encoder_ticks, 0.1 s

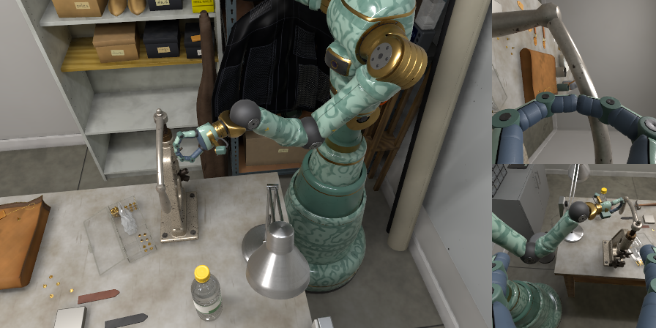R joints 94 34 -26 88 119 -99 72, 358 -90 562, 0 87 -50, 100 2 5, 83, tips 0 -50 96, 0 49 97. L joints 31 -11 13 110 -19 -53 165, 534 249 296, 92 34 -17, 23 -15 96, 0, tips 0 6 84, 0 -2 85. Torso joints 412. Camera 489 750 832, -13 -64 -76, -98 20 1
3120,2432,1756,3052,3401,923,2867,83,0,-50,96,0,49,97,2402,1927,2200,3300,1833,1445,3929,0,0,6,84,0,-2,85,412

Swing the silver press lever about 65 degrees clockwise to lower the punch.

3120,2431,1756,3052,3401,923,2866,83,0,-49,96,0,49,97,2408,1930,2201,3291,1833,1448,3930,0,0,4,83,0,1,83,412
